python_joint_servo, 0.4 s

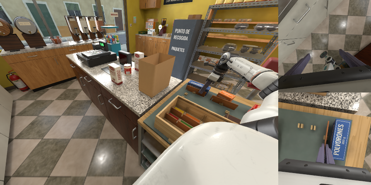R joints 114 101 -107 56 -89 86 -49, 260 -768 50, 18 2 -98, 9 -100 0, 4. L joints 117 118 -100 132 -90 109 -104, 217 466 93, 0 0 -100, 87 -50 0, 128. Torso joints 372. Base. Head -40 38. Camera 136 -56 474, 60 -51 -62, -64 -77 0
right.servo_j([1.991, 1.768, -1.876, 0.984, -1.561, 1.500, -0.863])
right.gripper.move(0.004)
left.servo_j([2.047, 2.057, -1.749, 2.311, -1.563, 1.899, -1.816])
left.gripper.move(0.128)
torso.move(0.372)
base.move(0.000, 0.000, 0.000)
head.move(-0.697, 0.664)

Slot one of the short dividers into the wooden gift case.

right.servo_j([2.035, 1.756, -1.635, 1.037, -1.703, 1.749, -0.891])
right.gripper.move(0.000)
